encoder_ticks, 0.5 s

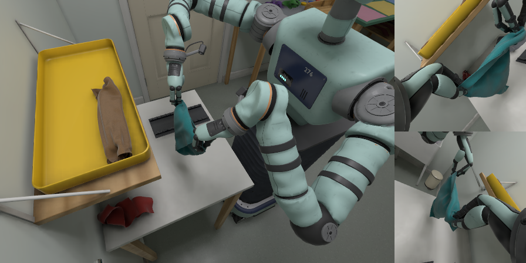R joints 89 70 -66 116 110 -59 24, 476 -93 267, 4 8 -100, 50 86 9, 0, tips 11 31 106, 18 42 106, 3 44 106. L joints 63 37 -26 126 96 -139 110, 476 89 268, 7 -10 -99, -98 17 -9, 0, tips 11 -34 104, 19 -39 105, 4 -42 107. Torso joints 226. Base. Camera 613 335 709, -26 -53 -80, -91 41 3
3061,2845,1302,3371,3303,1376,2324,0,11,31,106,18,42,106,3,44,106,2760,2464,1749,3482,3138,470,3295,0,11,-34,104,19,-39,105,4,-42,107,226,0,0,2048

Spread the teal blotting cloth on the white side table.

3061,2845,1302,3371,3303,1376,2324,0,15,56,96,16,27,99,3,37,102,2760,2464,1749,3482,3139,471,3295,0,15,-54,96,15,-27,98,4,-32,101,226,0,0,2048
